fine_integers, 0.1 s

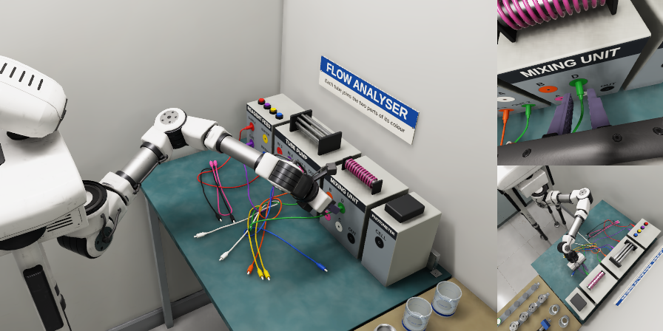R 853 -166 148, 70 0 -71, 0 -100 -1, 23. Base. Camera 150 -954 1028, 40 71 -58, 87 -49 0
85340,-16602,14778,-29029,110,-11839,2275,0,0,0

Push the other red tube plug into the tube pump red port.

81006,-15117,16760,-28968,-168,-11826,2275,18,-4,0
